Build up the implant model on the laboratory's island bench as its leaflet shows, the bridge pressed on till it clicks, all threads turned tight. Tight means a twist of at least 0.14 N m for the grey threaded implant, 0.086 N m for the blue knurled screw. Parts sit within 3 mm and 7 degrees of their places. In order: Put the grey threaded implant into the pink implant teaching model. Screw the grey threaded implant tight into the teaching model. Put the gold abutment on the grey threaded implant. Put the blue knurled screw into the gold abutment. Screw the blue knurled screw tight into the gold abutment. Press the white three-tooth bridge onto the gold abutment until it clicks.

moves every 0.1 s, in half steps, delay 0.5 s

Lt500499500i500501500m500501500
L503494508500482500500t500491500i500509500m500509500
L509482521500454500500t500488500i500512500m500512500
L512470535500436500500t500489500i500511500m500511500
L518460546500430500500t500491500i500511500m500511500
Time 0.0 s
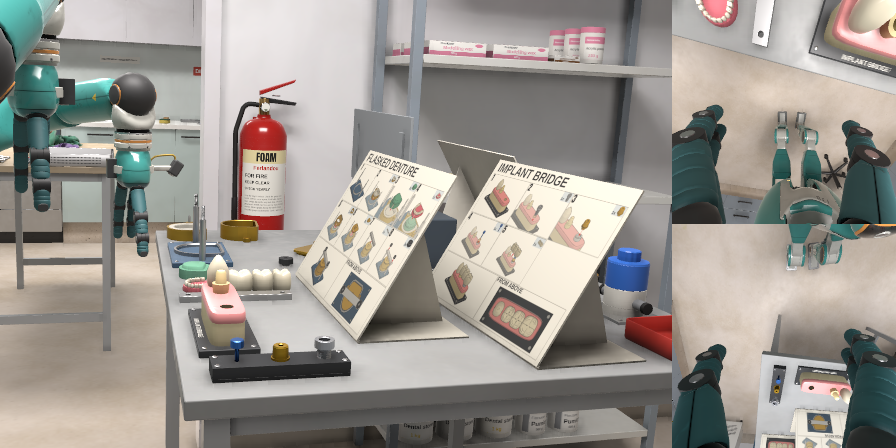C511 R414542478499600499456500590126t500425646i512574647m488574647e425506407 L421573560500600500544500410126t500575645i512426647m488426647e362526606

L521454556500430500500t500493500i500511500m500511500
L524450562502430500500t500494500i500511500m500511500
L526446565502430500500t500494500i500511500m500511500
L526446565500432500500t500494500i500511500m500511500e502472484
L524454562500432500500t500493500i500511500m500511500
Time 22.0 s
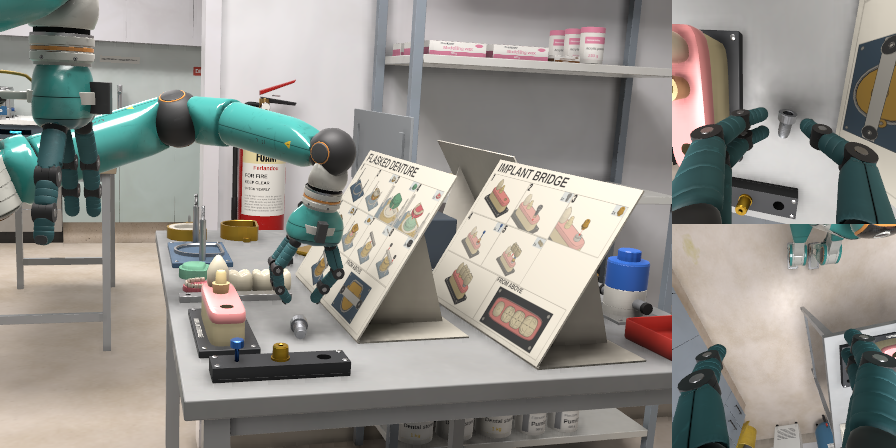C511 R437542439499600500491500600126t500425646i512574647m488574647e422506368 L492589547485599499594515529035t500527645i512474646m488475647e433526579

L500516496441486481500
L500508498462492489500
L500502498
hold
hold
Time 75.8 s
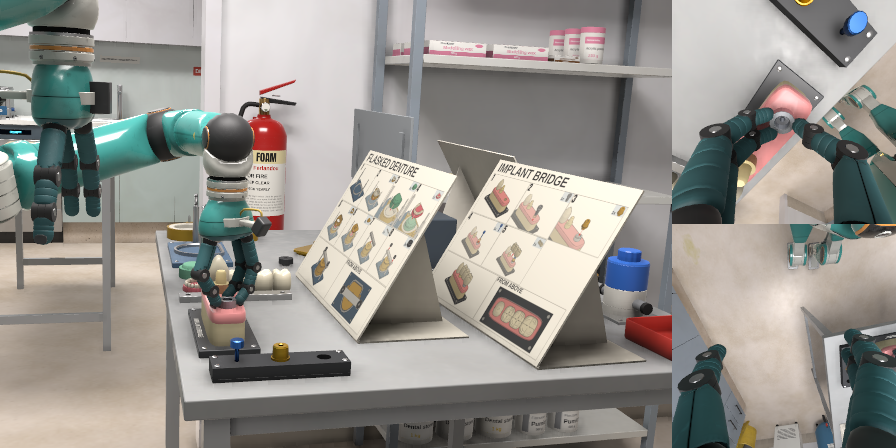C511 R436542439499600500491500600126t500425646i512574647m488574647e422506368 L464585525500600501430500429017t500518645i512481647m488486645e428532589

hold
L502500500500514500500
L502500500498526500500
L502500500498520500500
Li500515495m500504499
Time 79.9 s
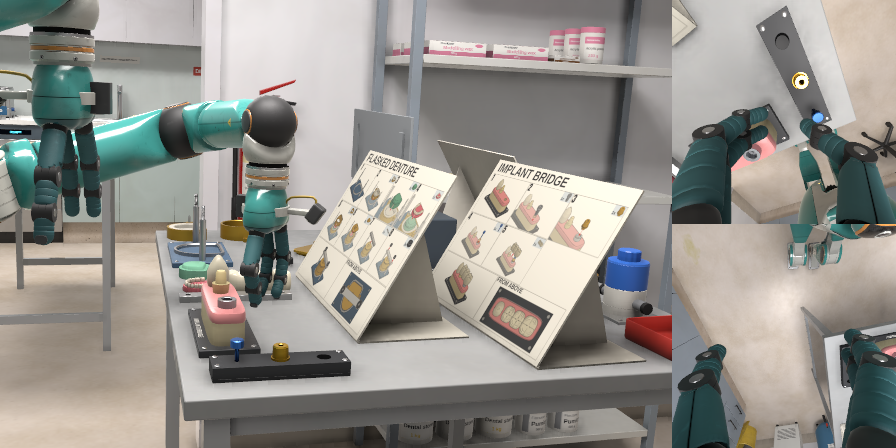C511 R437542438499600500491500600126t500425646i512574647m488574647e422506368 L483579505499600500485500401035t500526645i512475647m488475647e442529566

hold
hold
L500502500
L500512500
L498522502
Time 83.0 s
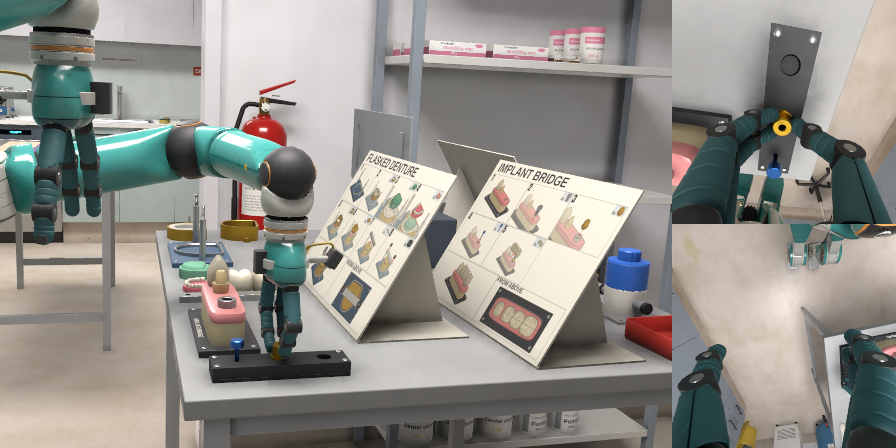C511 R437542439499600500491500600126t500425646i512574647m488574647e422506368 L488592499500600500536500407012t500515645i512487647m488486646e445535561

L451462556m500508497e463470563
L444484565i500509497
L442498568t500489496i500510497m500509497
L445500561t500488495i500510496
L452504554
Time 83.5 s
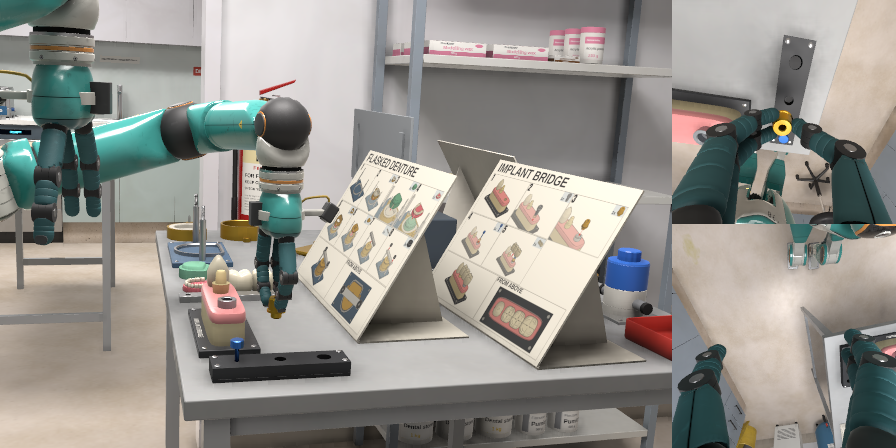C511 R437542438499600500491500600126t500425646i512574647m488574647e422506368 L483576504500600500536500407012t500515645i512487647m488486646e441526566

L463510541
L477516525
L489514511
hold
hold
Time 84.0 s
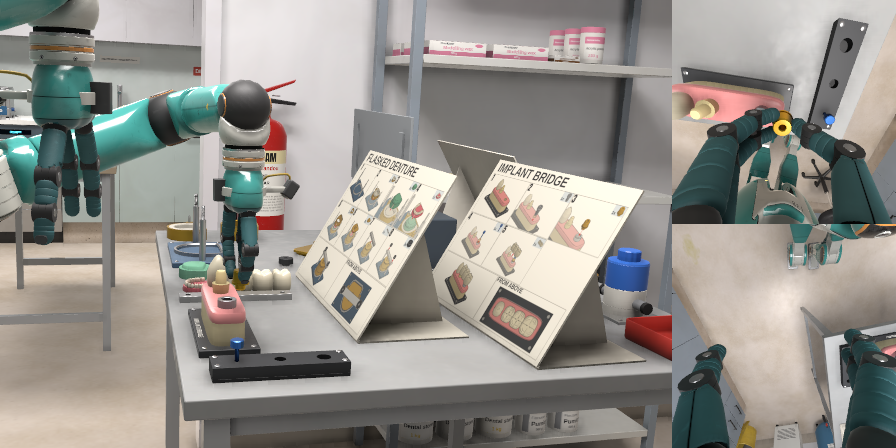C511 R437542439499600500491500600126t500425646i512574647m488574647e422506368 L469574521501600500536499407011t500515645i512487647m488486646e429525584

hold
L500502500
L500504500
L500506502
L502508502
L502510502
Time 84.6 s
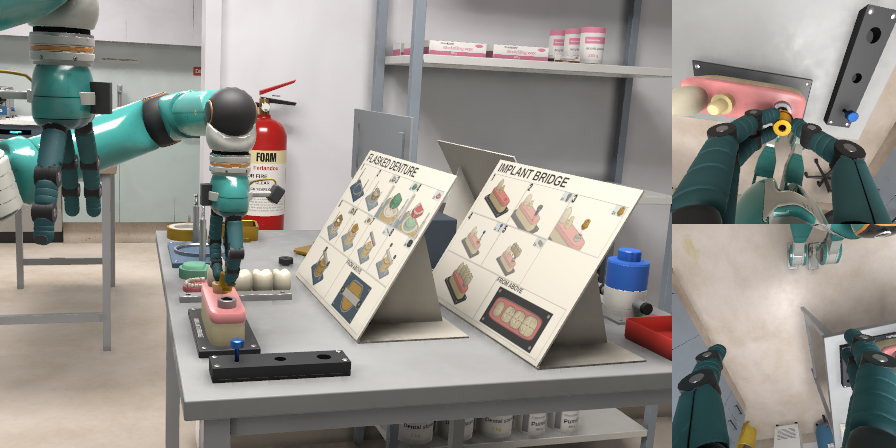C511 R437542438499600500491500600126t500425646i512574647m488574647e422506368 L466576524500600500536500407011t500515645i512487646m488486646e427526588

L500510500
L500510500
L500510500
L500510500
L500508500
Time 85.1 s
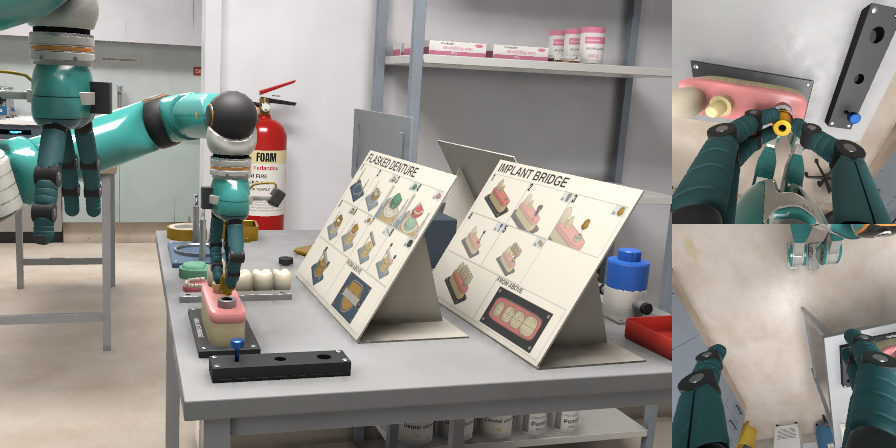C511 R437542439499600500491500600126t500425646i512574647m488574647e422506368 L466578524500600500536500407011t500515645i512487646m488486646e427527588

L500506500
L500506500
hold
L500502500
hold
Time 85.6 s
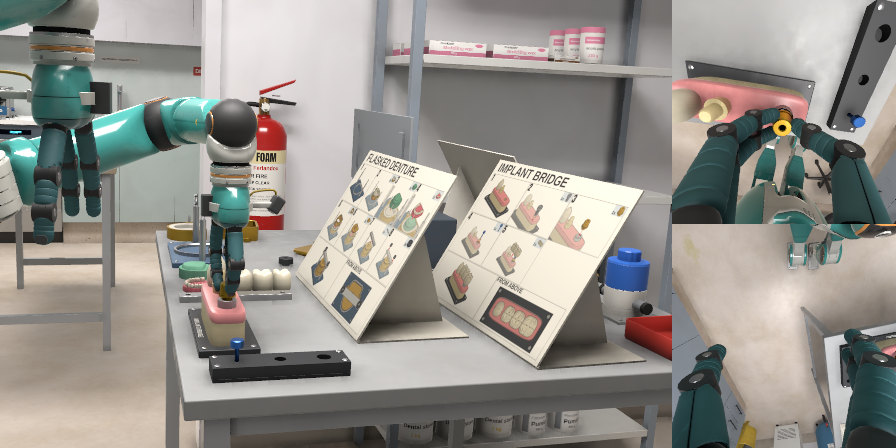C511 R437542439499600500491500600126t500425646i512574647m488574647e422506368 L466581524500600500536500407011t500515645i512487646m488486646e427528588

hold
Lt500494498i500505499m500505499
L500500500t500501500i500501500m500501500
Lt500502500i500499500m500499500
Lt500503500i500497500m500497500
Lt500503500i500496500m500496500
Lt500507500i500490500m500492500
Lt500506500
Li500494500
hold
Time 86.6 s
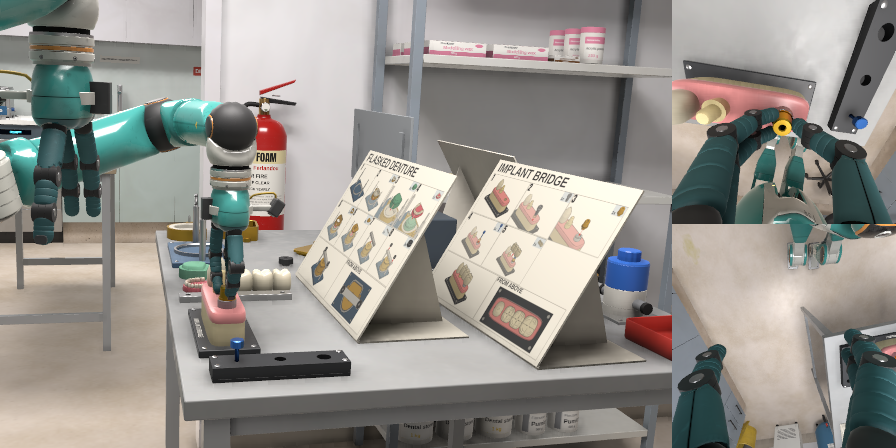C511 R437542439499600500491500600126t500425646i512574647m488574647e422506368 L466582525500600500536500407015t500518645i512486647m488484647e427528589

hold
L500498500
L500494500
L500484500500498500500
L500470500500496500500
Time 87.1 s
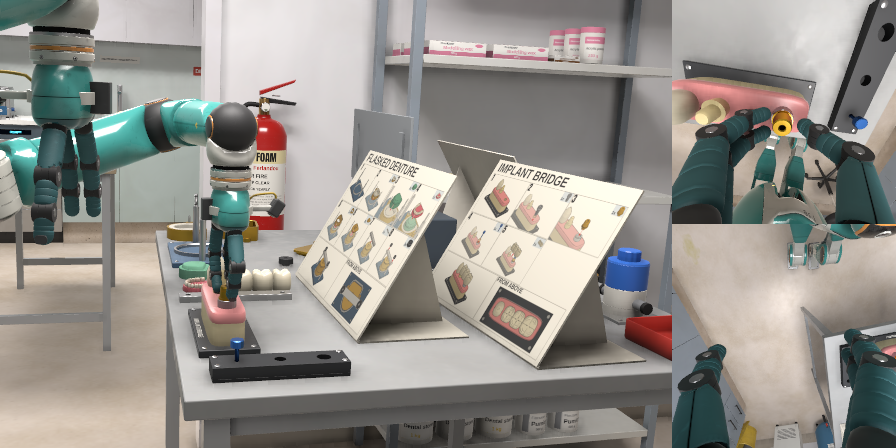C511 R437542439499600500491500600126t500425646i512574647m488574647e422506368 L466582524500600500536500407030t500524645i512477647m488477647e427528589

L504464485500480500500
L511468460500456500500e518472464
L516480438500442500500
L521496423500436500500
L522512419500436500500
L524520416500434500500
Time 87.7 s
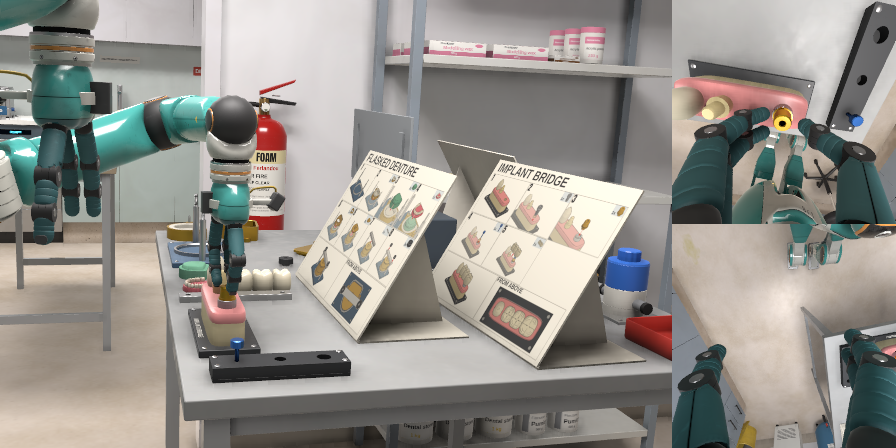C511 R437542439499600500491500600126t500425646i512574647m488574647e422506368 L466577524500600500539500408031t500524645i512476647m488476647e427526587

L521528427500434500500
L516540448500436498500
L508544471500434498500
L505538489500434500500e505502489
L502524500500450500500
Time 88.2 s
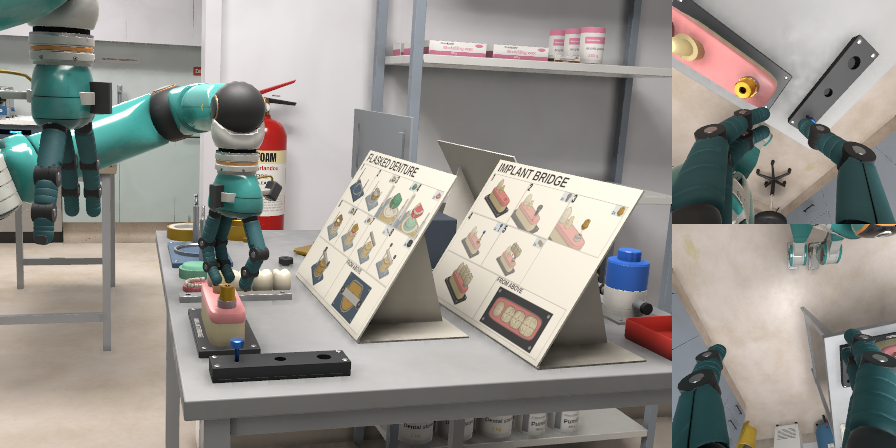C511 R437543439499600500491500600126t500425646i512574647m488574647e422506368 L471575506500600500581500442031t500524645i512476647m488476647e437522570

L500510500500476498500
hold
hold
hold
L500510500
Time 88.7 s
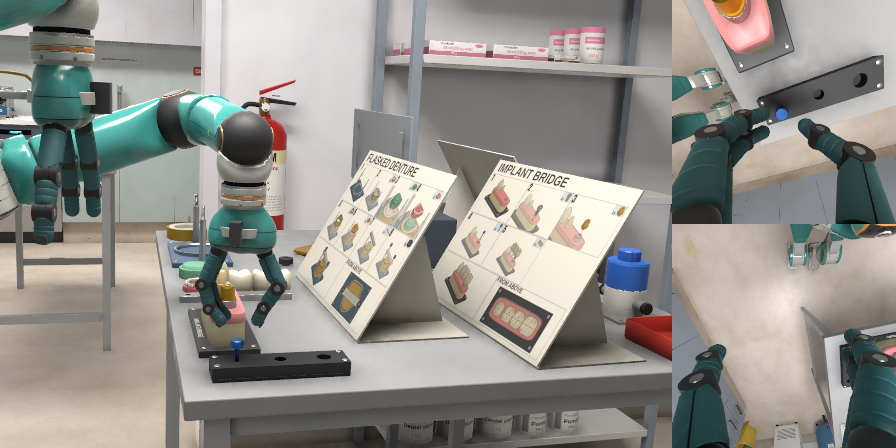C511 R437542439499600500491500600126t500425646i512574647m488574647e422506368 L474585496499600500600501498031t500524645i512476647m488476647e441523563

L498520500
L498526500
L500522500498500500500
L500516500
L500510500
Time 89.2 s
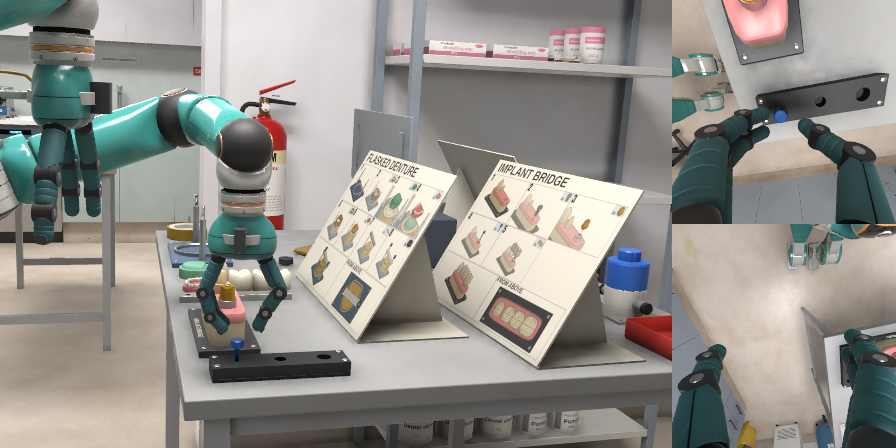C511 R437542438499600500491500600126t500425646i512574647m488574647e422506368 L474587496500600500600500503031t500524645i512476647m488476647e441523563

L500506500
hold
hold
hold
Lt500496501i500506500m500506500
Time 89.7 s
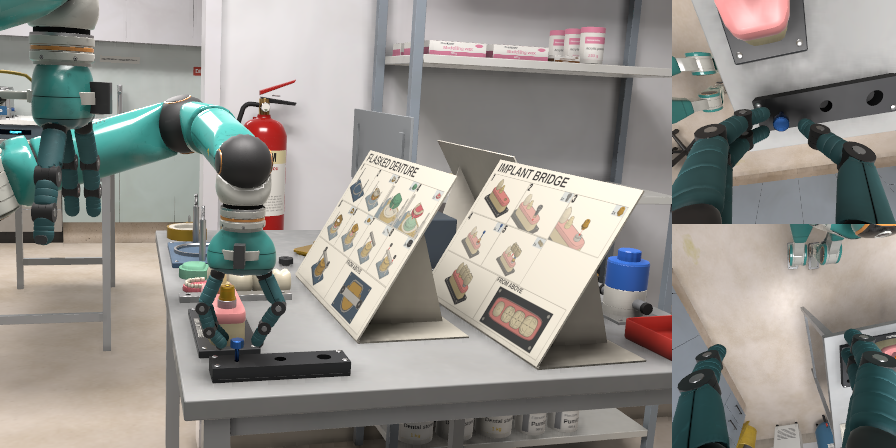C511 R437542439499600500491500600126t500425646i512574647m488574647e422506368 L474591496500600499600500503031t500524645i512476647m488476647e441526564

hold
Lt500496501i500506500
Lt500494500i500506500m500506500
Lt500494500i500506500m500506500
Lt500494500i500506500m500506500
Lt500494500i500506500m500506500
Lt500499499i500506499m500506499
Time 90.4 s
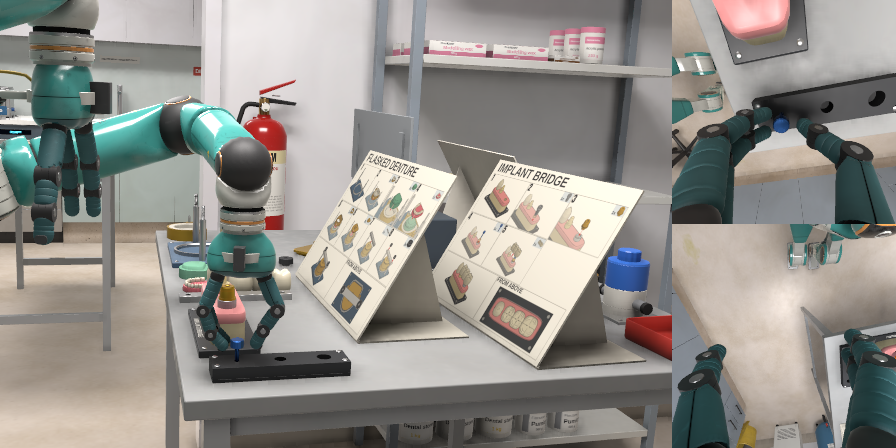C511 R437542439499600500491500600126t500425646i512574647m488574647e422506368 L474592496500600499600500503022t500521646i512482647m488481647e441526564

Lt500496498i500503498m500503498
Lt500491496i500506497m500505497
Lt500485494i500508496m500508496
Lt500485494i500510496m500509497
L500490500500496500500
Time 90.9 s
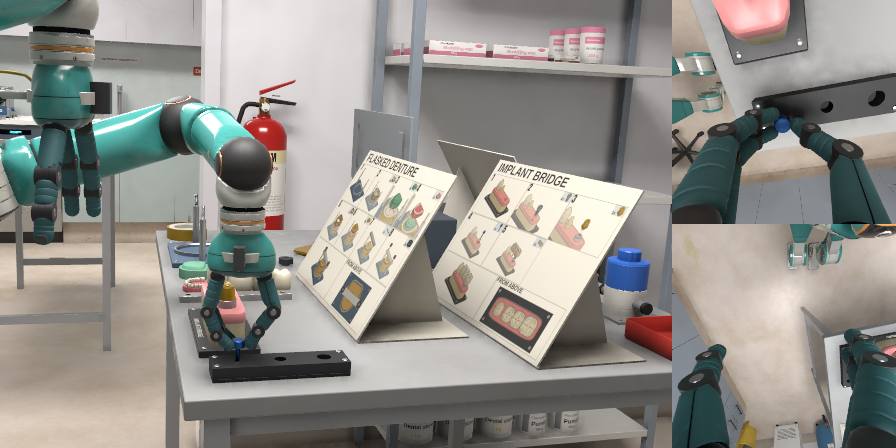C511 R437542439499600500491500600126t500425646i512574647m488574647e422506368 L474591496500600499600500503010t500515647i512488648m488488647e441526564

L500474500500492500500
L500454500500484500500t500488495m500510496
L500438500500472500500
L500422504500464500500
L497414512502462500500
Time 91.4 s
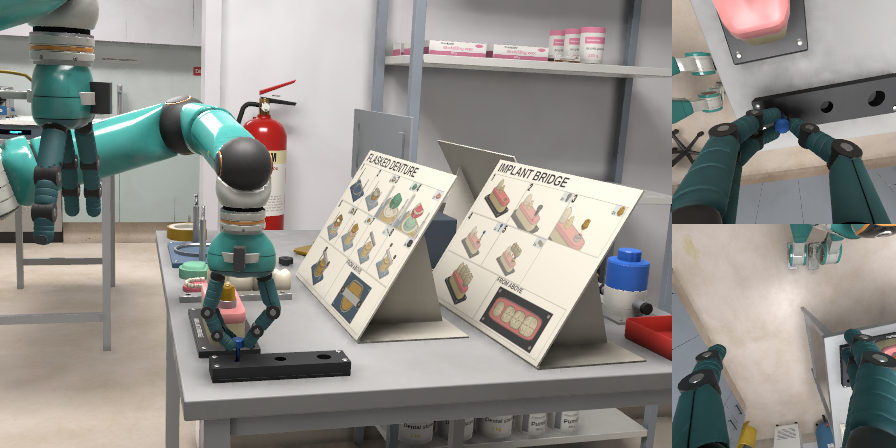C511 R437542439499600500491500600126t500425646i512574647m488574647e422506368 L474591496500600499600500504008t500513645i512488647m488488647e441526564

L492420531502462502500
L485436554500462502500e462462539
L479458575500462500500
L475480588500462500500
L476496586500462500500
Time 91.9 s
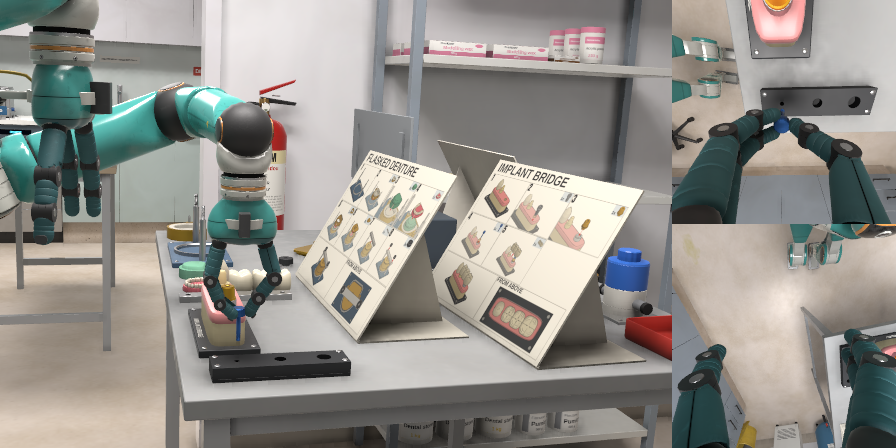C511 R437542438499600500491500600126t500425646i512574647m488574647e422506368 L474576497500600499597500526007t500513645i512488647m488488647e438517564

L479504577500462500500
L485508558500462502500
L492516535500462502500
L496516517502470502500
hold
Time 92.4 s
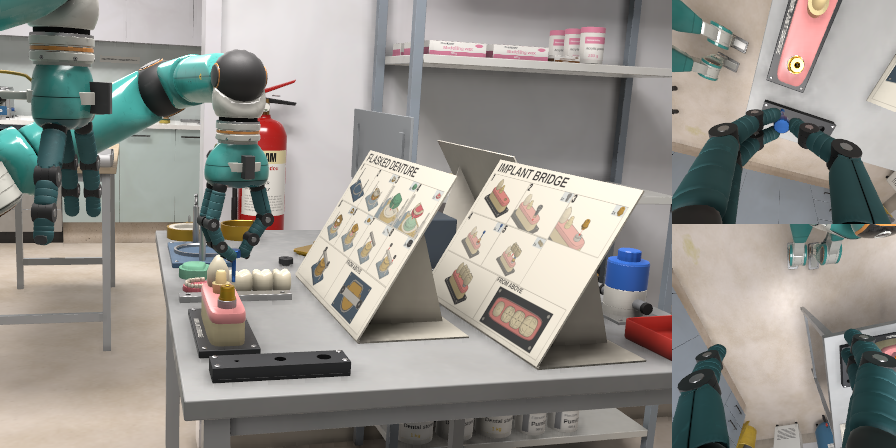C511 R437542439499600500491500600126t500425646i512574647m488574647e422506368 L468564517500600500579500561007t500513645i512488647m488488647e427512579

hold
L500500500500500500500
L500500500
L500502500
L500504498
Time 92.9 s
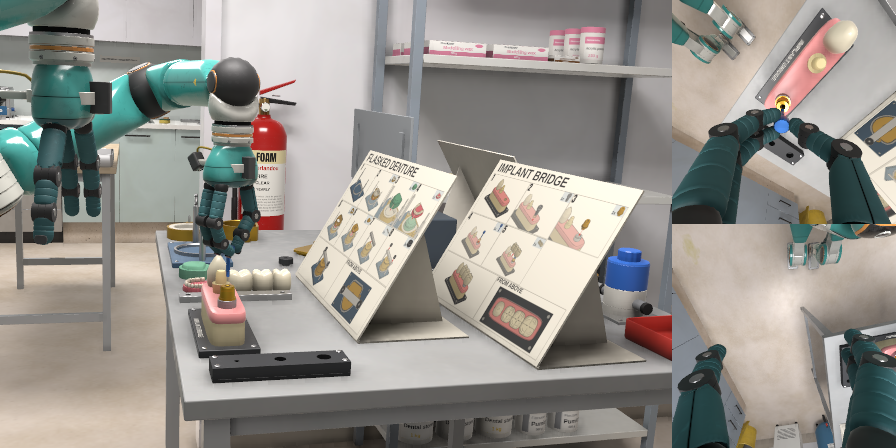C511 R437542438499600500491500600126t500425646i512574647m488574647e422506368 L466566526499600500559500581007t500513645i512488647m488488647e422513586

L500506498
L502508498
L502510498
L500510498
L500510500
L500510500
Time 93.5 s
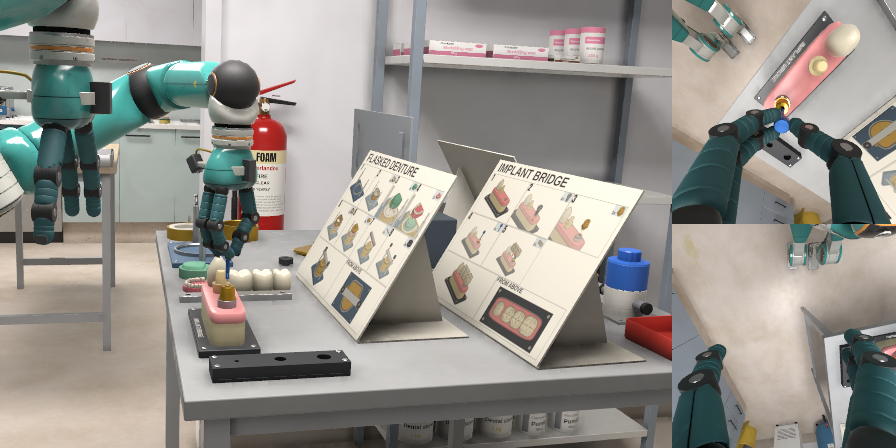C511 R437542439499600500491500600126t500425646i512574647m488574647e422506368 L466567525499600500559500581007t500513645i512488647m488488647e422514586

L500512500
L500512500500500498500
L500512500
L500510500
L500510500
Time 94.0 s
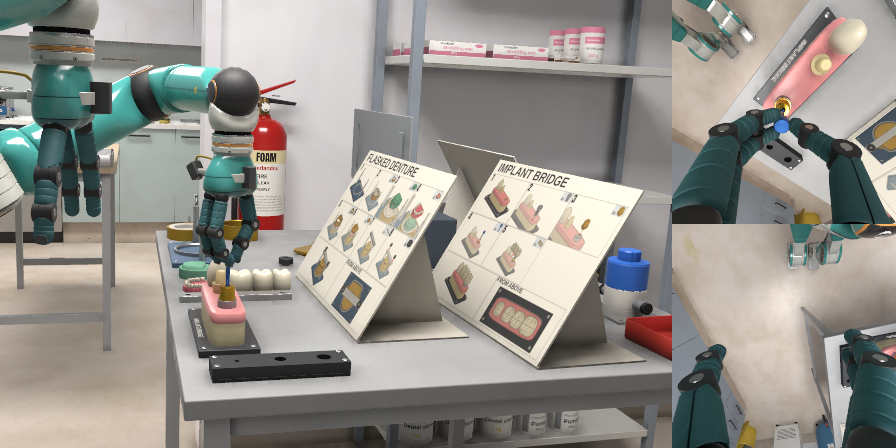C511 R437542439499600500491500600126t500425646i512574647m488574647e422506368 L466570525499600500559500581007t500513645i512488647m488488647e422515586

L500512500
L500512500
L498512500
L498510500
L500510500
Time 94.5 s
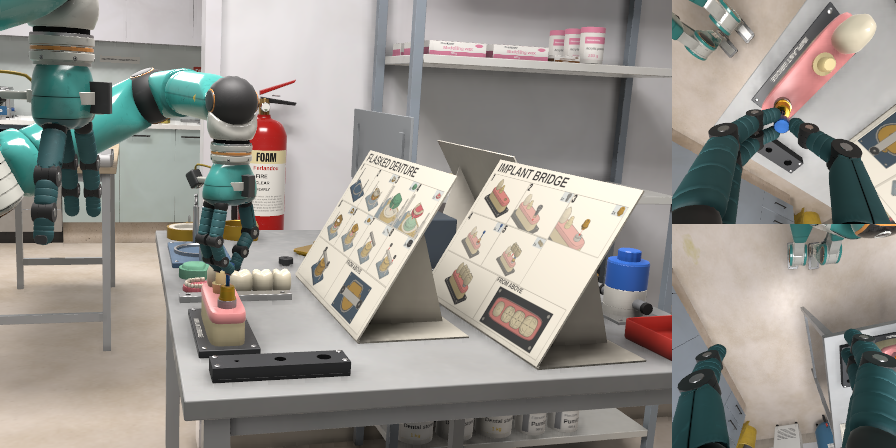C511 R437542439499600500491500600126t500425646i512574647m488574647e422506368 L466573525500600500559500581007t500513645i512488647m488488647e423516586

L500510500
L500508500
L500504500
hold
hold
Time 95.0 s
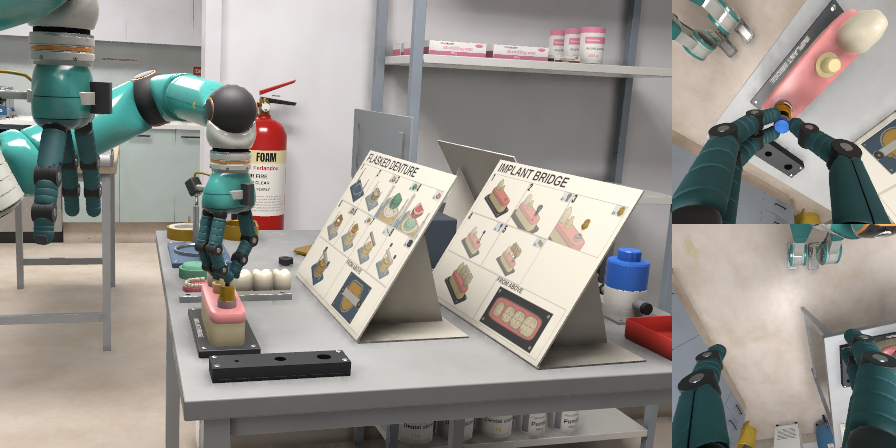C511 R437542439499600500491500600126t500425646i512574647m488574647e422506368 L466576525500600500559500581007t500513645i512488647m488488647e423517587

L500500500500528500500e500498498
L500500498500560502500
L502502498500586502500
L502502498500600500500
L500500496498606500500e504510501
L500500496500608500500
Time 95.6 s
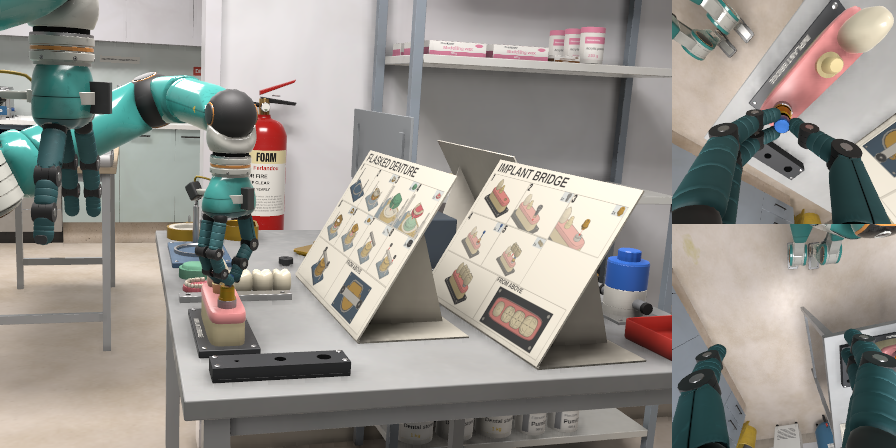C511 R437543439499600500491500600126t500425646i512574647m488574647e422506368 L466577525500600500565500576007t500513645i512488647m488489646e423517587

L500502496500608500500
L498500496500610500500
L498500496500608500500e504510501
L498502496500608500500
L498500498500608500500
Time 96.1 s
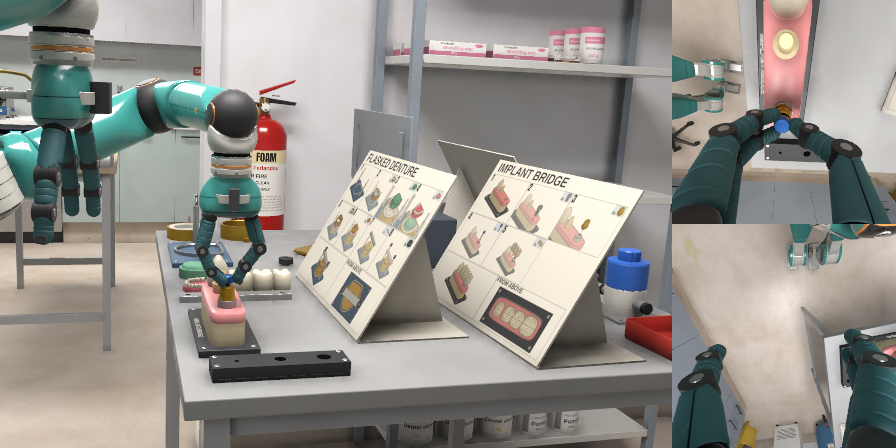C511 R437542439499600500491500600126t500425646i512574647m488574647e422506368 L466577525500600500600500507007t500513645i512488647m488489646e425520587

L498500498500606500500
L498502498500608500500e502508502
L496500499498608500500
L496500499498608502500
L498502500500608502500
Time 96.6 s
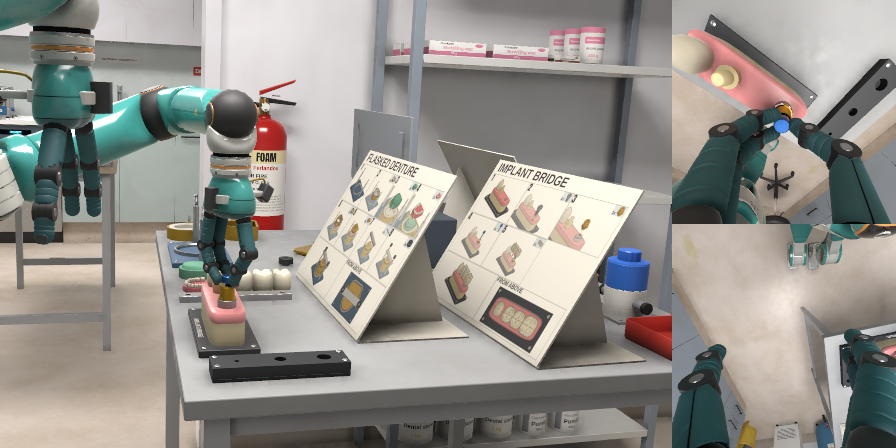C511 R437542439499600500491500600126t500425646i512574647m488574647e422506368 L466577524500600500559500419007t500513645i512488647m488489646e426524588

L498500500500608500500e502510502
L496500500500608500500
L498500500500608500500
L498502502500608500500
L498500502500608500500e502510502
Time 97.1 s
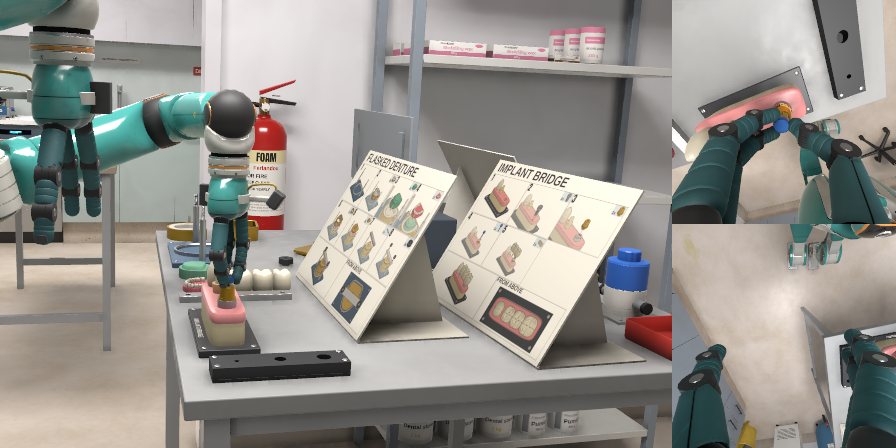C511 R437543439499600500491500600126t500425646i512574647m488574647e422506368 L465577524500600500464500407007t500513645i512488647m488489646e427528588

L500500502500608500500
L500502502500608500500
L500502502500604500500e504512500
L500500500500592502500
L500500500500574502500
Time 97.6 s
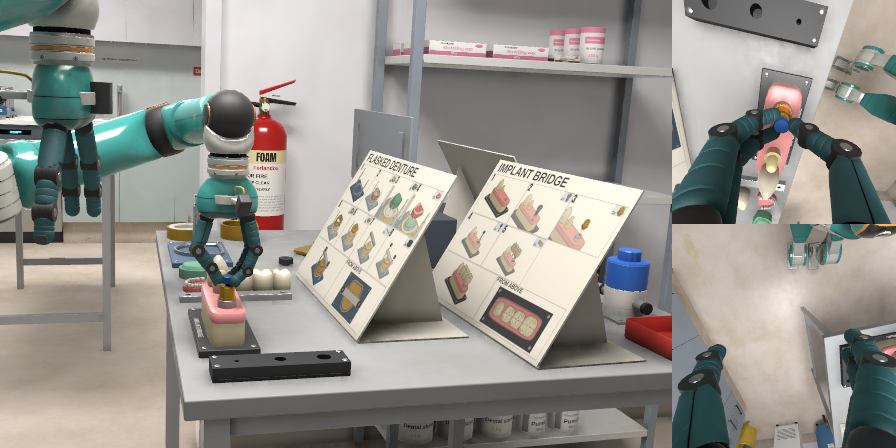C511 R437542439499600500491500600126t500425646i512574647m488574647e422506368 L465577525500600500401500489007t500513645i512488647m488488646e428531589

L500500500500544500500
hold
L500500500500502500500
Li500511495
hold
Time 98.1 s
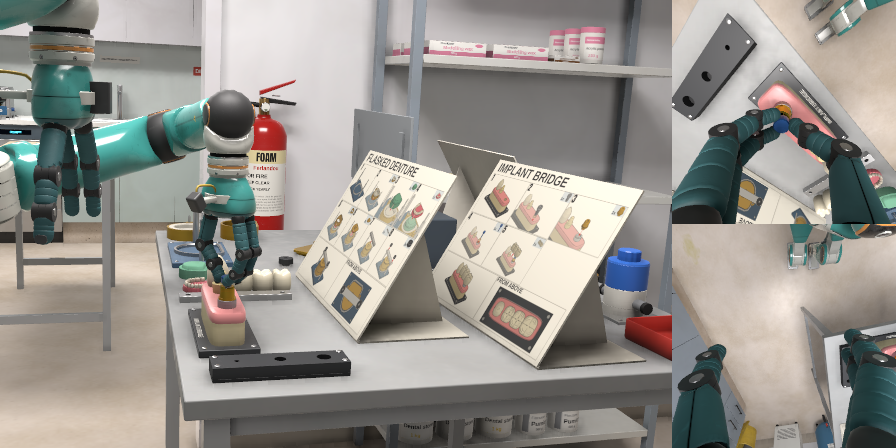C511 R437542439499600500491500600126t500425646i512574647m488574647e422506368 L465577525500600500424500565007t500513645i512488647m488488646e429534589

Lt500491496i500509496m500507497
L500500498500496500500t500497499i500503499m500502499
L500500498500492500500t500501500i500499500m500499500
L498500500500478500500t500502500i500497500m500498500
L498500498500458500500t500503500i500496500m500497500e498490498
L498500498500428500500t500504500i500495500m500496500
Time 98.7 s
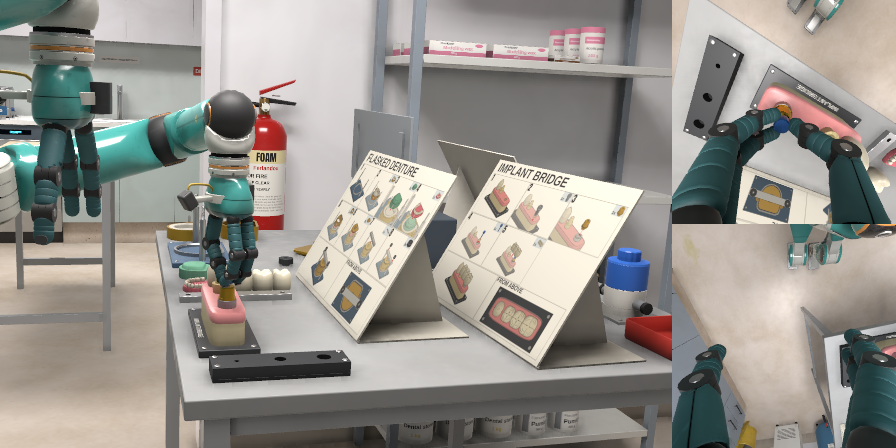C511 R437542439499600500491500600126t500425646i512574647m488574647e422506368 L465577525500600500432500574008t500513645i512488646m488488646e429534589

L498500498500404500500t500504500i500495500m500495500
L500498498500394500500i500497500e496484499
L500498498500392500500m500498500
L501498496500392500500
L501500496500392500500
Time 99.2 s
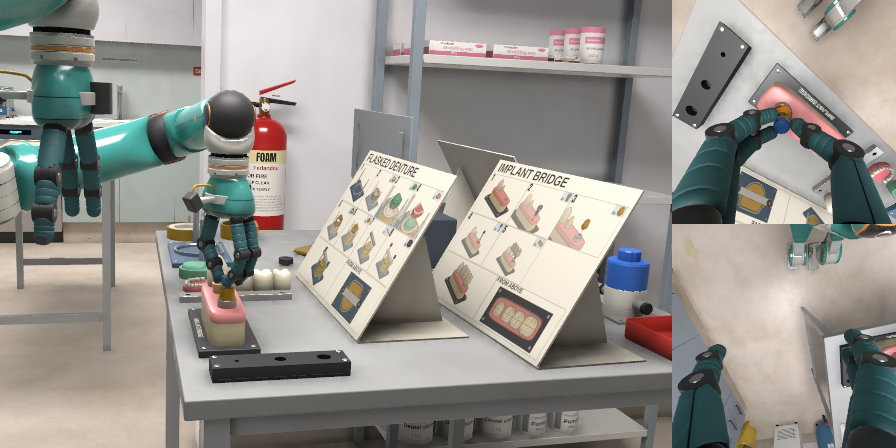C511 R437543438499600500491500600126t500425646i512574647m488574647e422506368 L465577525500600500408500540016t500517646i512484647m488484647e428533589

L502500498500390500500e498486496
L502500498500390500500
L502500498500390500500
L502500500500390500500e496482497
L504500500500390500500
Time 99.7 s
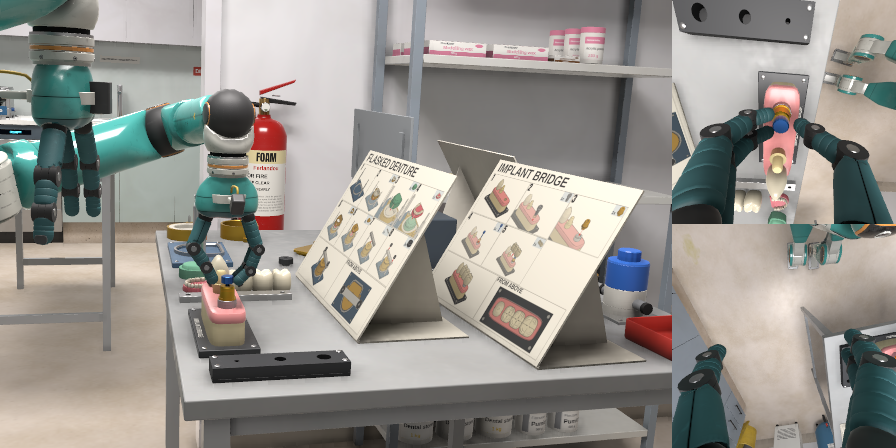C511 R437543439499600500491500600126t500425646i512574647m488574647e422506368 L465577524500600500417500444021t500519646i512482647m488481647e428530589

L504500500500390500500
L502502502502392500500
L502500502502392500500e496484497
L502500502500392500500
L502498502500392498500
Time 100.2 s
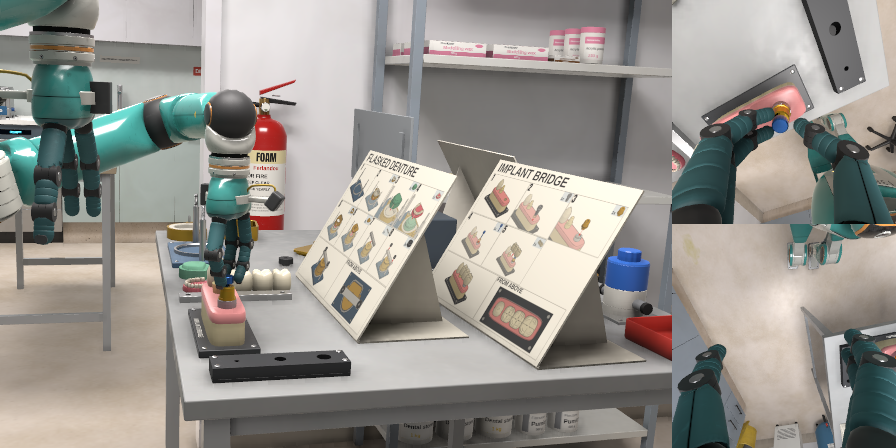C511 R437542439499600500491500600126t500425646i512574647m488574647e422506368 L465577524500600500493499400021t500519646i512482647m488481647e427526588

L502500504500390500500e494486499
L502500504500390500500
L500500504500390500500
L498500502500392500500
L498500502500392500500e494484497
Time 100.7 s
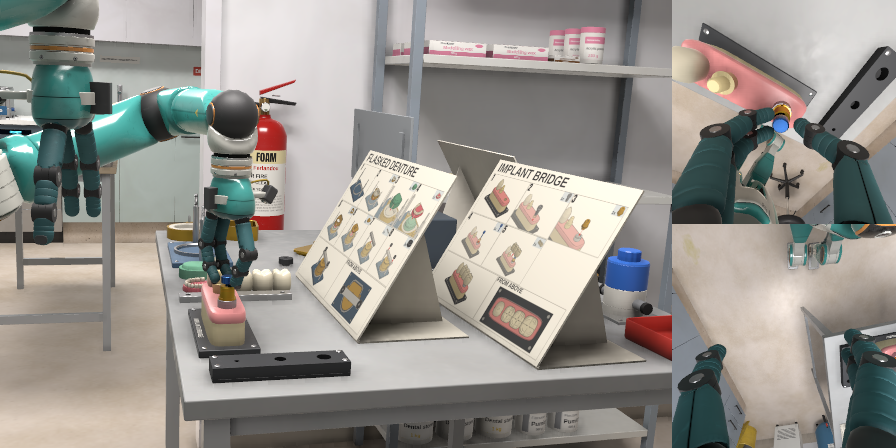C511 R437542438499600500491500600126t500425646i512574647m488574647e422506368 L466577524500600500581500441021t500519646i512482647m488481647e426523587

L500500502500392500500
L498500502500392500500
L498500502500390500500e492482497
L496500502500392500500
L496498500500394500500
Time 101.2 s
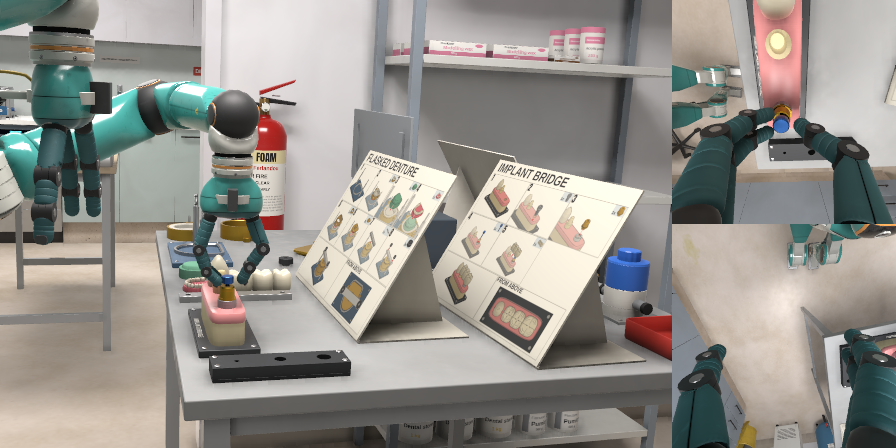C511 R437542439499600500491500600126t500425646i512574647m488574647e422506368 L466577525500600500589500546021t500519646i512482647m488481647e424519587

L498500500500408500500
L498500500500426500500
L498500500500456500500
hold
hold
